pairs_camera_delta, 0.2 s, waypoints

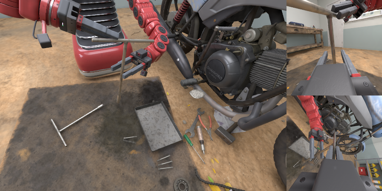R -86 -172 404, 87 21 44, 46 -5 -89, 9. L -82 -85 486, -61 50 -62, -77 -53 34, 45. Camera 794, 4 -64 -77

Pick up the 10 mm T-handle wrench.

R: position x=+0 y=-1 z=-1 rotation rx=+0.0 ry=+0.2 rz=-0.1 grip=-9 | L: position x=-2 y=+1 z=-3 rotation rx=+0.2 ry=+0.0 rz=-0.2
